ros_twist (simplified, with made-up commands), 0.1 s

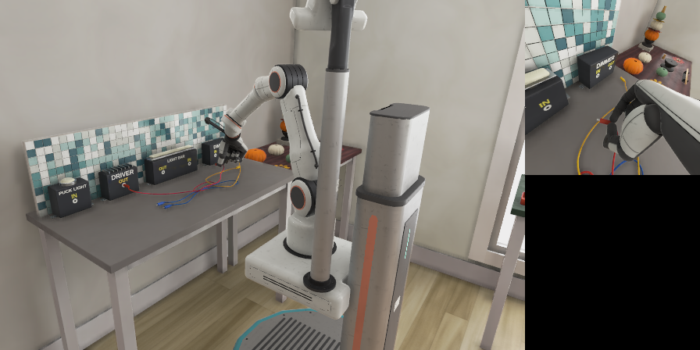R 684 -266 49, 30 18 -94, 31 -95 -9, 0, tips 25 54 155, 26 77 157, 9 64 89, -15 61 80, -31 60 73. Base. Camera -439 947 615, 55 -76 -35, -80 -60 2

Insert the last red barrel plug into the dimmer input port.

twist: {linear: {x: 0.069, y: -0.207, z: 0.005}, angular: {x: -0.17, y: -0.22, z: -0.68}}
gripper: {position: 0.000}
thumb: {thumb_x: 0.000, thumb_y: 0.000, thumb_z: 0.000}
index: {index_x: 0.000, index_y: 0.000, index_z: 0.000}
middle: {middle_x: 0.000, middle_y: 0.000, middle_z: 0.000}
ring: {ring_x: 0.000, ring_y: 0.000, ring_z: 0.000}
little: {little_x: 0.000, little_y: 0.000, little_z: 0.000}
cmd_vel: {linear: {x: 0.000, y: 0.000}, angular: {z: 0.00}}
